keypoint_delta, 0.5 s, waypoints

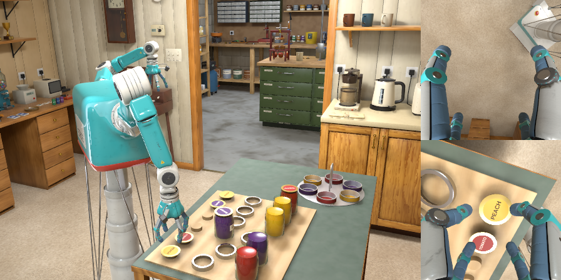R -143 715 1142, 1 100 0, -60 0 80, 70, tips 0 -42 123, 42 0 124, 0 41 123, -42 0 123. L -323 441 2195, 0 100 0, 44 0 -90, 126, tips 0 73 123, 73 0 123, 0 -73 123, -73 0 123. Base. Camera 1645, -1 33 95, 100 3 0

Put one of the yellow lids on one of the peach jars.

R494508497492500500504500497t500500500i501500500m500500500r500500500 L500500500 B500500500
